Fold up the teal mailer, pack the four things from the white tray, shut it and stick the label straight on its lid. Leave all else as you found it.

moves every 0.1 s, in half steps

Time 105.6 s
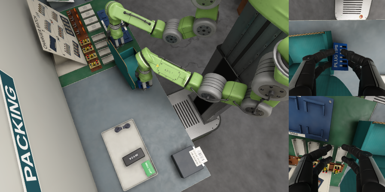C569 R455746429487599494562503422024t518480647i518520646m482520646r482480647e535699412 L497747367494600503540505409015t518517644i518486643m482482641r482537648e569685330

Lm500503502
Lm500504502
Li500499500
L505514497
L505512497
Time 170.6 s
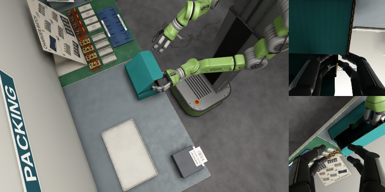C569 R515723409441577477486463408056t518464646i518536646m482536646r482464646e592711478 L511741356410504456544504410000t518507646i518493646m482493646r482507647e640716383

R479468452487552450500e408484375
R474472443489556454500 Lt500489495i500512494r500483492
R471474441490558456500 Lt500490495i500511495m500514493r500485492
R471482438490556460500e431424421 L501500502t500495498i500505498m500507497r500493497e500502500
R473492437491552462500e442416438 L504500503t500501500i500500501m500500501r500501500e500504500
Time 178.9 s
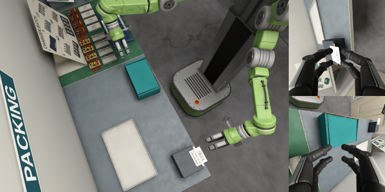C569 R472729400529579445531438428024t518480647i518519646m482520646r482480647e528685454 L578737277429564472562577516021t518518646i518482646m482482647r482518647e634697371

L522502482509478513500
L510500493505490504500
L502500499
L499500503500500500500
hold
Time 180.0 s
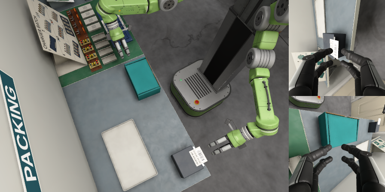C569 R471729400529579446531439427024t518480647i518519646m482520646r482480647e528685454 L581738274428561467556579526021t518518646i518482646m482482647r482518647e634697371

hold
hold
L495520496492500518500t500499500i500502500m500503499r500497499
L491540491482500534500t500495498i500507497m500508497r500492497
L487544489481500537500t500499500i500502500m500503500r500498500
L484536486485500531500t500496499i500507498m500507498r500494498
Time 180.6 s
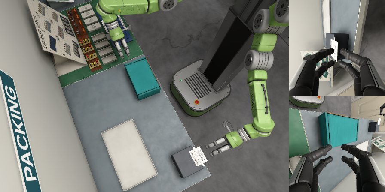C569 R471729400529579446531439427024t518480647i518519646m482520646r482480647e528685454 L578744273418544463540590518014t518515645i518486645m482487645r482513645e635702371

L481524485489498522500t500502502i500497502m500496502r500504502
L477514487493498513500t500502501
L471508488497500506500t500502501
L471504488498500505500t500497500i500502500m500502500r500498500
L483500493t500495500i500505500m500505500r500495500
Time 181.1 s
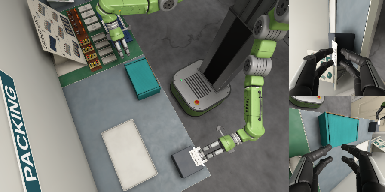C569 R471729400529579446531439427024t518480647i518519646m482520646r482480647e528685454 L571748268413531461528595513016t518516647i518484647m482484647r482516647e634705366

Lt500495500m500506500r500495500
L501498502t500495500i500505500m500505500r500495500
Lt500495500i500505500m500506500r500495500
Lt500495500i500505500m500506500r500495500
Lt500495500i500505500r500495500
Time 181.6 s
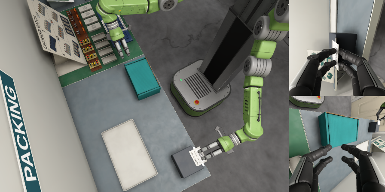C569 R471729400529579446531439427024t518480647i518519646m482520646r482480647e528685454 L570748268413531460528595513001t518508647i518491647m482492647r482509647e633705366

Lt500498499i500503499m500503498r500497499
L501498502501500497500t500495497i500509496m500510495r500491496
L497490499506500486500t500491495i500515492m500516492r500486492
L495482498513500473500t500490495i500516492m500518491r500484492
L492476498515500469500r500485492
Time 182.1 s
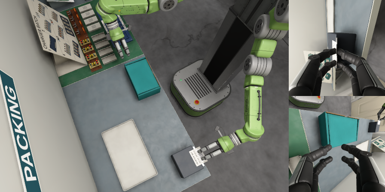C569 R471729399529579446531439427024t518480647i518519646m482520646r482480647e528685454 L570746268417541462537591517000t518506646i518493646m482494647r482506646e633703366

L489474497516500466500m500516492
L486472494516500466500i500514493
L484468491514500467500
L481468490512500471500i500512493r500486493
L484480495512500476500t500490495
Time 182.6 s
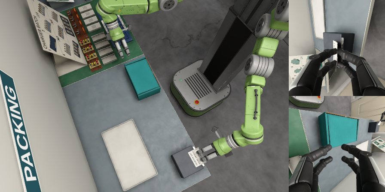C569 R471729400529579446531439427024t518480647i518519646m482520646r482480647e528685454 L567741266434569470562573529000t518506646i518495646m482495646r482506645e629695360

L486476494508500482500
L488470495505500488500
L494468497503500494500
R504498503 L497468499
L497474499
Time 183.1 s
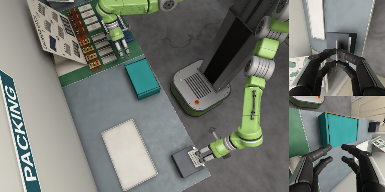C569 R471729400529579446531439427024t518480647i518519646m482520646r482480647e528685454 L564734265441576473569565532000t518506646i518494645m482495646r482506645e626690355

L498484501
hold
hold
hold
L467496536
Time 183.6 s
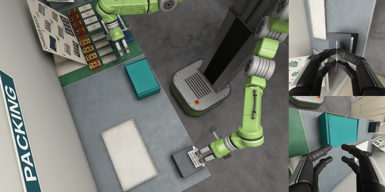C569 R471729400529579446531439427024t518480647i518519646m482520646r482480647e528685454 L563733265441576473569565532000t518506646i518494645m482495646r482506645e626689355

L432496573
L417496587
L417496587
L416496585
L418496585
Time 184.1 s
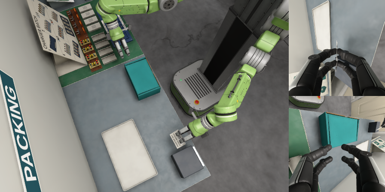C569 R471729400529579446531439427024t518480647i518519646m482520646r482480647e528685454 L540732288442576472569565532000t518506646i518494645m482495646r482506645e624691366

L420498584
L420498584
L420496588
L423496593499502503500
L428498599
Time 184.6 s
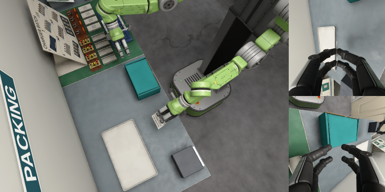C569 R471729400529579446531439427024t518480647i518519646m482520646r482480647e528685454 L519732313441576472569565532000t518506646i518494645m482495646r482506645e620691372

L433498604500502504500
L437496606498504505500
L439498607498504505500
L450500611498502505500
L462502611498502505500
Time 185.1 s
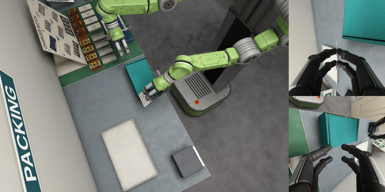C569 R471729400529579446531439427024t518480647i518519646m482520646r482480647e528685454 L503731342438573472567568529000t518506646i518494645m482495646r482506645e617691378

L473504614
L480504615500502504500i500512494m500516491
L483506613500502504500
L485506608499502503500
L488508592
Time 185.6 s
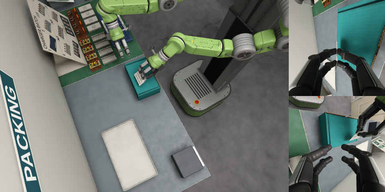C569 R471729400529579446531439427024t518480647i518519646m482520646r482480647e528685454 L497733372435571472565571528000t518506646i518494645m482495646r482506645e615692384

L493510572501502502500
L496506548
L498502526
L501500511
hold
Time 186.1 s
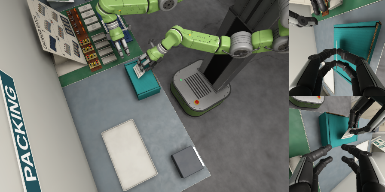C569 R471729400529579446531438428024t518480647i518519646m482520646r482480647e528685454 L496735382435571472565571528000t518506646i518494645m482495646r482506645e613692387

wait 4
R504496500 L504498498
hold
R504498498
hold
hold
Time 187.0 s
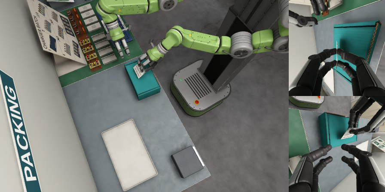C569 R471729400529579446531438428024t518480647i518519646m482520646r482480647e528685454 L496734382435571473565571528000t518506646i518494645m482495646r482506645e613692387

R519518506499502503500 L500512496505500488500
R533538512498504505500 L499524494509502479500
R537546514498506505500 L503526496509502479500
R534544513497506506500 L507524501507500483500
R536544512497504506500 L508522502507500483500i500511495r500486494
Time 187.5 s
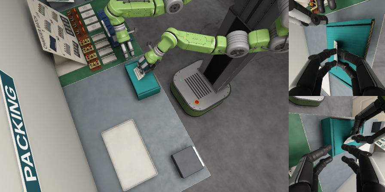C569 R478738402524579443531439427024t518480647i518519646m482520646r482480647e538694457 L496740381445581477575559531000t518506646i518494645m482495646r482506645e607690387

R534544513498504505500 L508518502509500479500
R528540510497504504500 L506516499512500476500
R518534504 L502512499513500473500
R510528502 L499506498511500474500
R504520500501500502500 L499504498508500477500
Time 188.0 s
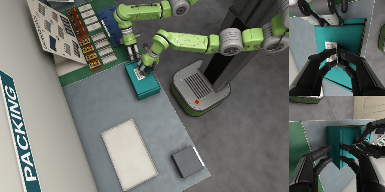C569 R484749404520578441531438428024t518480647i518520646m482520646r482480647e546701459 L497745382465592486585538535000t518505646i518494645m482495646r482506646e596684386

R503512501 L501502497508500485500
R504510500 L502500499504500491500
Rm500498500
Ri500496500m500497500 L502502499502500499500
Ri500495500
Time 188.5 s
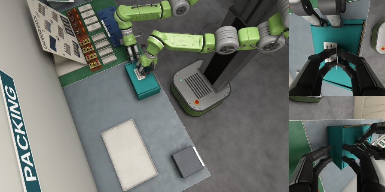C569 R483749405519578441531438428027t518480647i518523646m482522647r482480647e546701459 L497745382472595489588530536000t518505645i518494646m482495646r482506646e591682385

Rm500496500
Ri500494500 Lt500493496i500509496m500512493r500489495
Rm500495499 L499500498500500496500t500498499i500503499m500504498r500496499
Ri500493500 L499498498502500492500t500501500i500499500m500499500r500501500
R504510498m500495499 L499498498506500486500t500502500i500499500m500499500r500502500
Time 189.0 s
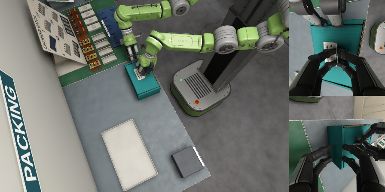C569 R483749405519578441531438428027t518480647i518522647m482521647r482480647e546701459 L497745382475596490589527537000t518506645i518493646m482494646r482506646e589680385

Ri500493500 L496498497508500482500t500502500i500498500m500499500r500502500
Ri500492500m500495499 L496496497509500479500t500503500i500498500m500498500r500503500
Ri500492499 L496494497509500479500t500506500i500494500m500493500r500506500
Rm500495499 L496494497509500479500t500514500i500488500m500486500r500514500
Ri500491499e502500499 L496492497509500479500t500521500i500483500m500483500r500521500e451474490
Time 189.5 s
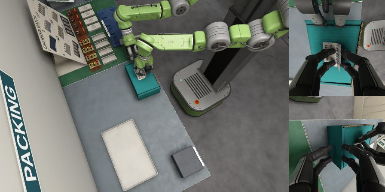C569 R483749404520578441531438428026t518480647i518522647m482521647r482480647e546701459 L497745381494600498592507538011t518514645i518487646m482487646r482513646e577672383

Ri500491499m500495499 L498486496t500526500i500482501m500482501r500526500e469488494
Rm500495499e502500499 L498480496503500496500t500510501i500498501m500497501r500511500e489496497
Ri500491498e502500499 L495484496t500496500i500507499m500508499r500494499e492496498
Ri500490498m500494499 L490492494500498500500t500484498i500516496m500517496r500479497
L490502494t500482497i500518494m500519494r500475495
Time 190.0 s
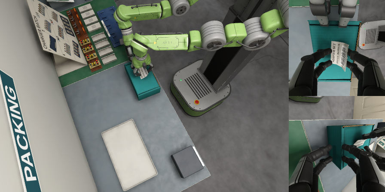C569 R483749404520578441531438428025t518480647i518521647m482520647r482480647e546700459 L495741381499600500592500539028t518526646i518482645m482483646r482524645e572669382

Rm500495498 L493510495r500483496
L496518497t500491498i500509497m500509497r500490498
L499522498t500497500i500503500m500503500r500499501
L500524500t500500502i500498503m500499502r500503503
Ri500490498 L500520500t500500502i500499503m500501501r500501502
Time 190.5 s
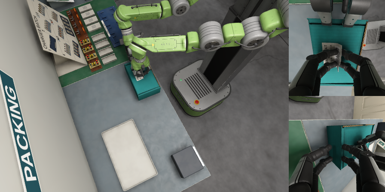C569 R483749404520578441531438428025t518480647i518521647m482520646r482480647e546700459 L494746380500600500592500539002t518513644i518495642m482495642r482510644e570670382

Rm500496499 L502512499t500496499i500504499m500505498r500494498
Lt500495498i500507497m500507497r500492497
Lt500493498i500509496m500509496r500491497
Lt500495499i500506498
hold
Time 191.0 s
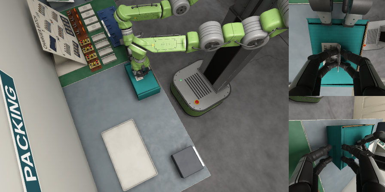C569 R483749404519578441531438428024t518480647i518520646m482519646r482480647e546700459 L494746380499600500592500539000t518511644i518497642m482496642r482509644e570670382

R504510500m500497500
R503500501
R503486505 L504508498t500496499i500504498m500507497r500494498
R499470523505500504500 L507488492498500501500t500499499i500501499m500502499r500498499
R492454545509500509500i500495499m500501500 L514464484496502505500t500501500i500499500m500499500r500501500
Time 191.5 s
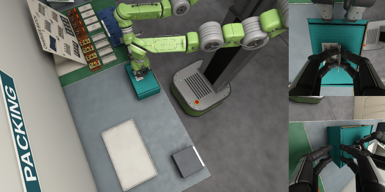C569 R483746406519579442531439427017t518480647i518513645m482517646r482480647e547700460 L494746379500600500592500539000t518511644i518497642m482496643r482509644e571670382

R496442552517498516500i500505501m500503501 L527442465495504512500t500502500i500498500m500498500r500501500
R504436550526496523500i500508502 L543438450494506514500t500502500i500497500m500498500r500502500
R507434546533496528500m500502500 L554444435492506515500t500503500i500497500m500497500r500503500
R506438540534496530500 L554448431492506518500t500507500i500491501m500491501r500507500e573530484
R502462524524496519500i500502500 L547456432491506516500t500511502i500486503m500487503r500511502
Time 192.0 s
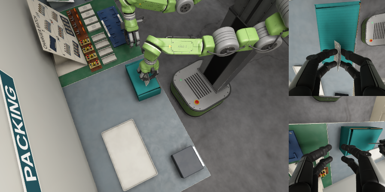C569 R482731420501593463543466417023t518480647i518519647m482519647r482480647e552698461 L503731366486599495593515534006t518515644i518493642m482492643r482513644e589676378

R498486510 L540462440491506514500t500512502i500486503m500487503r500513502
L526474459494504510500t500510503i500490503m500490503r500512503
L517484477496502505500t500507502i500494502r500509502
L509492491498502501500t500503501i500499501m500500501r500502501
Re495520498 Lt500494498i500507498m500508498r500490497
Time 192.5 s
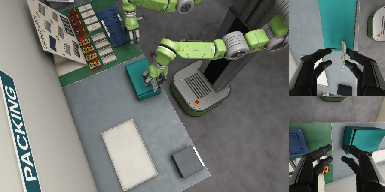C569 R481729422499594467545471416024t518480647i518520647m482520646r482480647e552697460 L509724356477597491592524530035t518529647i518478646m482479646r482528647e598679376

Lt500487496i500514495m500515495r500482494
L504500500t500486496i500515495m500515494r500482494
Re497510499 Lt500492498i500509497m500509497r500491498
Lt500497500i500503500m500503500r500499501
Lt500501501i500498502m500498502r500503503
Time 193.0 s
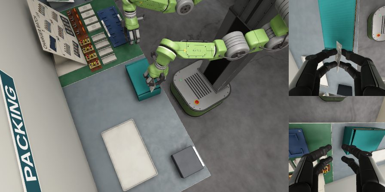C569 R482729422499594467545471416024t518480647i518520647m482520646r482480647e552699460 L509724356477597491592524529006t518515643i518493642m482494642r482510642e598678376

R501500497499500498500 Lt500500501i500498502m500498502
R495500478494500492500 L501500502t500496499i500504499m500504499r500496499
R486500457487500484500 Lt500494498i500508497m500507497r500491497
R482498449484500479500 Lt500493498i500509497m500509497r500489496
R480498450483500477500 Li500507498
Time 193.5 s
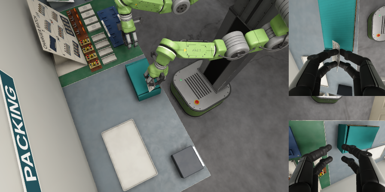C569 R479729414509591460541459418024t518480647i518520647m482520646r482480647e545695458 L509724356478597491592524529000t518511643i518497641m482495642r482509643e598678376

R481498451484500479500 Lt500496500m500509497
R483498450484502479500 L502500504499500503500i500506498
R484498449482502480500 L497506520495498512500m500509496r500492497
R486496453483500482500 L488514536493496522500i500506497
R492496472490500490500 L484518542492496527500
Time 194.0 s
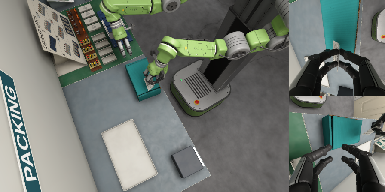C569 R474729400527580447531440426024t518480647i518520647m482520646r482480647e531687454 L507726360470595488590532530000t518511644i518498642m482497643r482509644e602682379

L483518545490498528500
L484518547490498528500i500506497
R504498500 L482518546491498530500
R504498500500500500500 L482520543492498527500t500497499
L482520543492498527500r500492498
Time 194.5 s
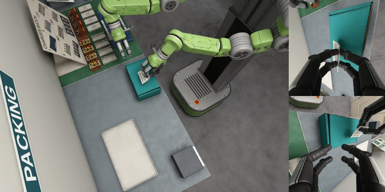C569 R474729399528579445530439427024t518480647i518520647m482520646r482480647e530687454 L501731372448583479578556528000t518511644i518498642m482497643r482509644e611690384

L483516541492498527500i500507496
L488514536493498522500m500509495
R502498499 L491510525495498516500
L497506515497498511500r500493497
L501502506
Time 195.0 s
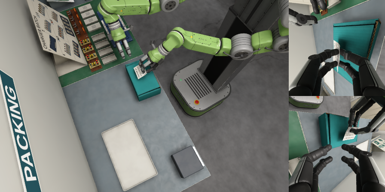C569 R473729399528579445530439427024t518480647i518520647m482520646r482480647e530686454 L497734380435571474566570526000t518511644i518498642m482496643r482509645e615695386

Lt500497499m500510495
hold
hold
R517518507499502503500 L502514499503498494500
R531538511498504505500 L501528497508496485500
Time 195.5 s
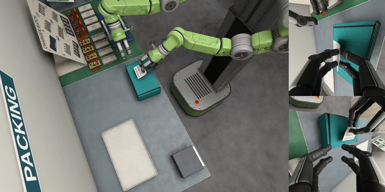C569 R474730399527579445530439427024t518480647i518520647m482520646r482480647e532688454 L497736380436572474567569527000t518511645i518498642m482497643r482509645e614695386

R536548512497506506500 L501530497509494479500i500507496
R534546513497506506500 L502524499510496476500
R534546513498504505500 L502520499513498473500t500497499m500510494
R531542511498504505500 L502514499514498470500
R524540507498504505500 L502510499515500469500
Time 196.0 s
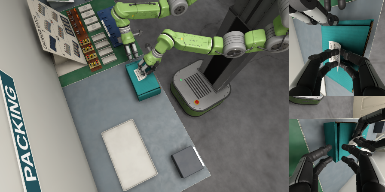C569 R483743403520579442530439427024t518480647i518520647m482520646r482480647e545699458 L497743380455587480579549536000t518511644i518499641m482497643r482509645e602690386

R517534507 L502512499515500469500t500498499
R511530503 L498510496514500467500
R504524500 L496508497514500467500
R502514499 L496508497514500470500
L496510497513500473500
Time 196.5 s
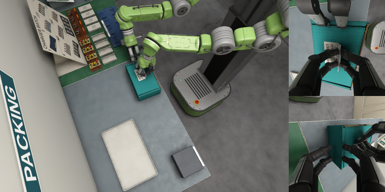C569 R485749403519579441530438427027t518480647i518523647m482522647r482480647e548702459 L497745380482598492589519540000t518511644i518499641m482497642r482509645e585680384

Ri500496500 L497510495512500476500
L497512495509500479500
Ri500495500m500497500 L498512496506500486500
Ri500494500 L501512497504500491500t500499500m500510494r500494498
hold
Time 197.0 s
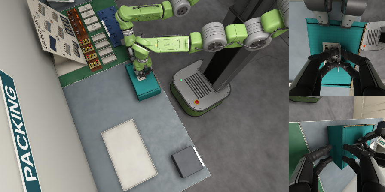C569 R485749403519578441530438427027t518480647i518523647m482522647r482480647e548702459 L496746380499600500591501541000t518511644i518499641m482497642r482509644e573671382

Ri500493500m500496500
hold
Ri500492499m500496500
Ri500492499 Li500505497m500508496r500495499
Ri500491499m500495499 L504508500499500498500t500499500i500502499m500503499r500498500
Re502500499 L504506500t500501500i500499500m500499500r500501500e501512502
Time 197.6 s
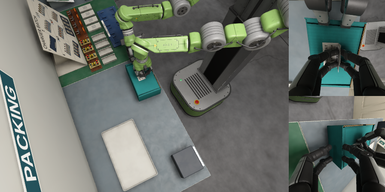C569 R484749403519578441530438428026t518480647i518522647m482521647r482480647e547702459 L496746380500600500591499542000t518511644i518498641m482497642r482509644e572671382

L507504501501500497500t500502500i500499500m500499500r500502500e503514501
Ri500491498e502500499 L508504502503500496500t500503500i500498500m500498500r500503500e500510500
Ri500490498 L508504502503500496500t500504500i500498500r500504500
Re504510500 L508502502502500495500t500508501i500491502m500492501r500509501
Ri500490498 L505500502502500495500t500517502i500481503m500478503r500518502
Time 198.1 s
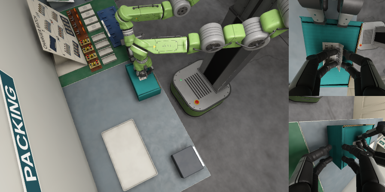C569 R485749403519578441530438428025t518480647i518521647m482520647r482480647e548702459 L498746380505600502591495541008t518517644i518493642m482493642r482514644e571672381

L504500503503500496500t500523503i500476505m500469504r500524503
Rm500496499 L505502502503500496500t500521502i500475505m500467504r500523502
Ri500490498 L508502502t500518501i500478504m500471503r500521501
L512504505t500511500i500476504m500472503r500520500
L511504503t500495500i500478503m500476503r500522500
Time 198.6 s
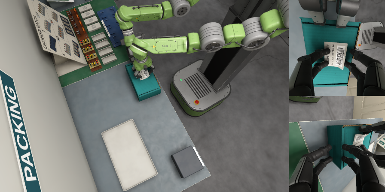C569 R485749403519578441530438428025t518480647i518521646m482520646r482480647e548702459 L499745381506600503591494541052t518541647i518473645m482467644r482531646e571671381

Ri500490498 L508492502499500498500t500490500i500479503m500479503r500523500
Ri500490498 L499482498497500504500i500485502m500486502r500499500
L488474495496500509500m500504501r500489500
L488472495496500509500i500508500m500516500r500487500
L494482497497500506500t500499500i500513499m500517500
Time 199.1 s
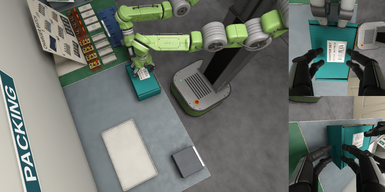C569 R485749403519578441530438428025t518480647i518520646m482520646r482480647e547702459 L497740380500600500591500541057t518532647i518459647m482461647r482533646e574671382

Li500512499m500512500
L499498498i500507499
Li500503500
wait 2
Rm500497500 L500500500
hold
L500502500
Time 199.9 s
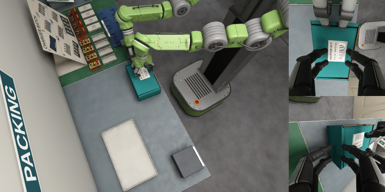C569 R485749403519578441530438428025t518480647i518520646m482520647r482480647e547702459 L497739380500600500591500541046t518531647i518469647m482469647r482531646e574671382

Ri500489498
Rm500497499
hold
L502502499500502500500t500495500i500506500m500505500r500495500
L502510499500506500500i500510500r500490500
Rm500498500 L502516499500506500500t500495500i500505500m500506500r500495500
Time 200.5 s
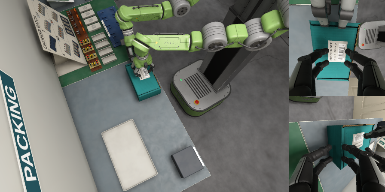C569 R485749403519578441530438428025t518480647i518520647m482520646r482480647e547702459 L497740380500600500592500539038t518527647i518473647m482472647r482527647e574671382

L500518500500504500500t500495500i500505500m500506500r500495500
L500518500t500497500i500501500m500502500r500499500
L499518498t500492498i500513497m500511497r500488497
L501520497t500498500i500502500m500502500r500498500
L502522499t500493498i500510497m500511497r500491497
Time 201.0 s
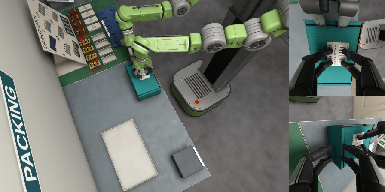C569 R485749403519578441530438428025t518480647i518521647m482520647r482480647e547702459 L497745380500600500593500538020t518519646i518483645m482482645r482518645e573673382

L503518501t500487495i500517493m500519493r500483493
L504516500t500477490i500529485m500531485r500469485
Ri500489498 Lt500474487i500532481m500532481r500468481
Lt500481491i500521487m500524485r500475485
Lt500485494i500514493m500519490r500481490
Lt500489496i500509496m500514494r500486494
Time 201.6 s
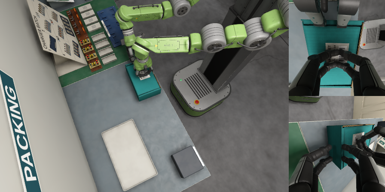C569 R485749403519578441530438428024t518480647i518520647m482520647r482480647e547702459 L497746380500600500593500537000t518509642i518500639m482495641r482505641e573673382

R504506500 Lt500510505i500489508m500491506r500509506
R503494501 Li500492507m500495505r500505505
R499478512504500503500m500499500 L503498494498500501500t500514504i500480505m500484504r500515504
R496462534506500506500 L512478489t500514503i500480503m500481503r500517503
R495448550513498511500i500499499m500502500 L522456473497502506500t500512502i500480502m500480502r500517502
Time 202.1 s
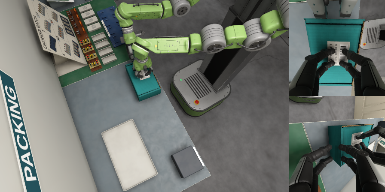C569 R484745407517580443530440426015t518480647i518511645m482518646r482480647e548701460 L497744379499600500593500537023t518523647i518483646m482483646r482518646e575673381

R501438552522496520500i500507501e509496504 L530442454494504514500t500503500i500491500m500491500r500506500e524500494
R506434549530496527500i500509502e514496497 L542444439492506515500t500498499i500499500m500499500e563524482
R507434546537496530500e514490492 L547446427492508518500t500496499m500503500r500498500
R503448535530496522500i500504501e510492493 L544452425492506518500
R501474515515498510500 L537458433492506515500
